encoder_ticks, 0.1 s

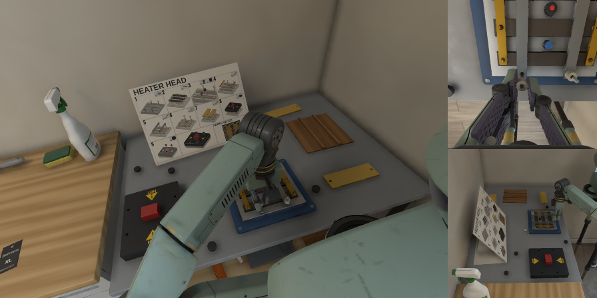R joints -94 104 56 140 54 100 127, 464 82 938, 0 0 -100, 0 -100 0, 14. Torso joints 579. Base. Camera 160 205 1459, 71 -10 -69, -25 -96 -11
975,3234,2684,3639,2666,3180,3495,14,579,0,0,2048

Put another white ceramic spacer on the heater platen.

975,3230,2692,3644,2674,3176,3493,9,579,0,0,2048
